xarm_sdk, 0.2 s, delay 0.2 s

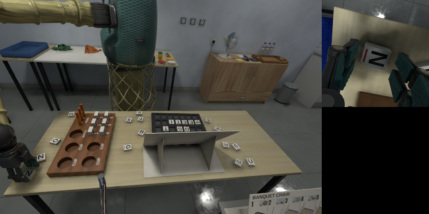R 658 -669 38, 0 0 -100, -93 37 0, 58. Base. Camera 1206 -333 705, -71 38 -59, 41 91 9
arm.set_servo_cartesian([658.1, -669.4, 37.8, -180.0, 0.1, -111.6])
arm.set_gripper_position(442)
base.move(0.0, 0.0, 0.0)

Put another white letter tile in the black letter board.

arm.set_servo_cartesian([658.8, -669.4, 26.5, -179.8, 0.1, -111.4])
